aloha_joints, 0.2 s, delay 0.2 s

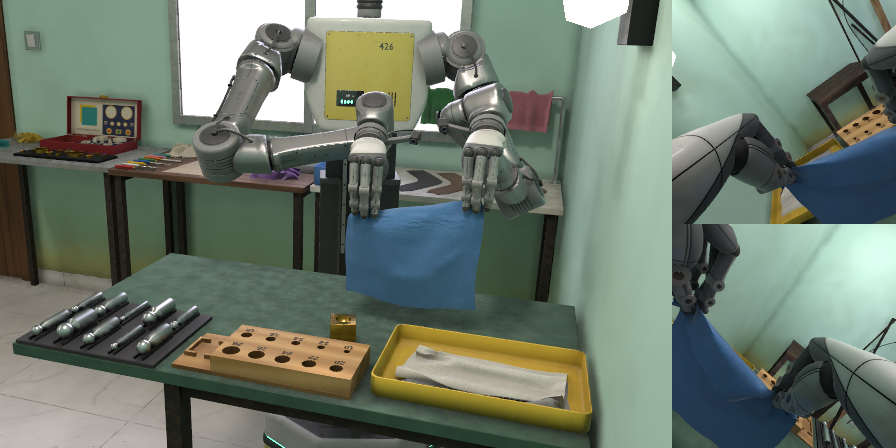R joints 53 26 -68 115 0 -105 88, 630 -23 998, 34 -7 -94, 92 -17 35, 0, tips 17 40 135, 24 53 135, 6 55 136, -11 52 131. L joints 30 22 -23 118 11 -80 28, 679 150 1026, 34 -9 -94, -91 23 -35, 0, tips 17 -41 135, 25 -54 136, 7 -53 136, -11 -51 132. Torso joints 769. Base. Camera 1780 -116 1303, -96 3 -28, 2 100 2
[0.517, 0.377, -0.394, 2.067, 0.200, -1.393, 0.480, 0.00, 0.017, -0.041, 0.135, 0.025, -0.054, 0.136, 0.007, -0.053, 0.136, -0.011, -0.051, 0.132, 0.920, 0.448, -1.187, 2.002, 0.002, -1.832, 1.539, 0.00, 0.017, 0.040, 0.135, 0.024, 0.053, 0.135, 0.006, 0.055, 0.136, -0.011, 0.052, 0.131, 0.769, 0.000, 0.000, 0.000]

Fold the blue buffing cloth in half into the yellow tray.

[0.518, 0.381, -0.390, 2.064, 0.202, -1.384, 0.476, 0.01, 0.019, -0.060, 0.128, 0.022, -0.044, 0.132, 0.006, -0.047, 0.133, -0.011, -0.052, 0.132, 0.925, 0.443, -1.188, 1.994, -0.003, -1.829, 1.540, 0.00, 0.019, 0.060, 0.129, 0.023, 0.045, 0.132, 0.007, 0.048, 0.133, -0.011, 0.052, 0.131, 0.768, 0.000, 0.000, 0.000]
